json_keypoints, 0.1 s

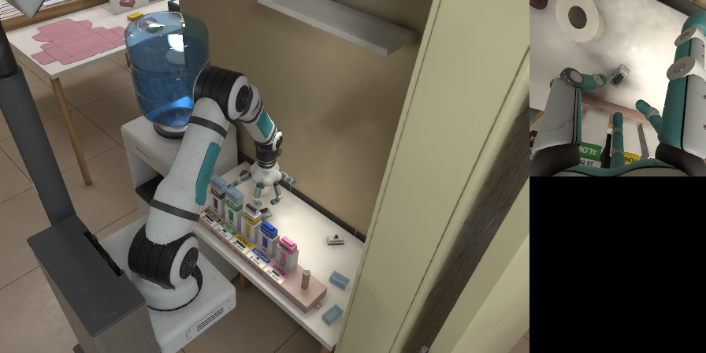R 560 225 108, 2 5 -100, -53 -85 -5, 62, tips 0 -39 146, 110 -36 131, 23 32 147, -23 32 146, -113 -36 129. Base. Camera -191 -551 1185, 51 53 -68, 74 -68 3
{"arm": {"points": [556.7, 219.1, 227.9, 581.2, 259.9, 110.3, 537.9, 190.2, 105.9], "thumb": [0.0, -39.2, 146.3], "index": [110.4, -35.8, 131.5], "middle": [23.0, 31.6, 146.6], "ring": [-22.7, 31.8, 146.3], "little": [-112.6, -36.4, 129.2]}, "base": [0.0, 0.0, 0.000]}

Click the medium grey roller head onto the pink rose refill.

{"arm": {"points": [555.1, 218.8, 197.7, 580.5, 259.6, 80.3, 537.2, 189.9, 75.5], "thumb": [0.0, -39.3, 146.2], "index": [114.4, -36.8, 127.5], "middle": [23.0, 31.8, 146.5], "ring": [-22.4, 31.4, 146.1], "little": [-112.6, -36.3, 129.1]}}
